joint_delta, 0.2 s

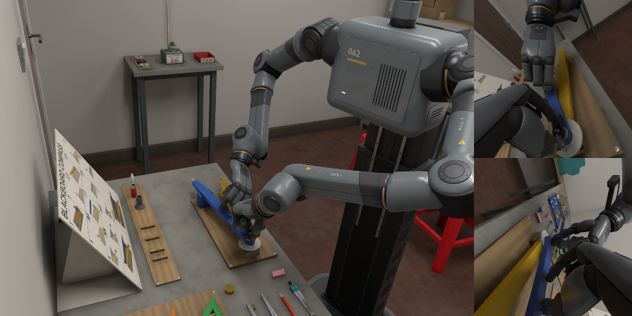R joints -16 62 -41 116 -25 -8 16, 421 -197 78, 62 -9 -78, 31 94 14, 13, tips 15 25 123, 25 66 124, 6 44 75, -13 40 67. L joints 57 36 -84 100 74 -37 -21, 443 -75 78, 0 -1 -100, 5 100 -1, 5, tips 16 -32 124, 25 -61 126, 6 -45 63, -14 -43 57. Torso joints 753. Camera 1057 527 791, -59 -64 -49, -76 65 6

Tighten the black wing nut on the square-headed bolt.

R509498489489505497501501t505502500i500505501m500500500r500500500 L488508502516438506581501t501501499i500498499m500500500r500500500
